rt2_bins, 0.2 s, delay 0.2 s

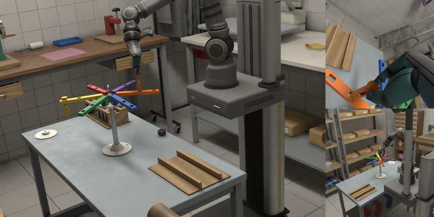R 430 -35 319, 4 -3 -100, 48 88 -1, 5, tips 13 26 104, 13 50 106, 6 38 53. Base. Camera 1199 1418 775, -48 -81 -35, -84 54 -9

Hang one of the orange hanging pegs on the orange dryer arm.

0 128 128 128 128 128 128 255 128 128 128 128 128 128 128 128 128 128 128 128
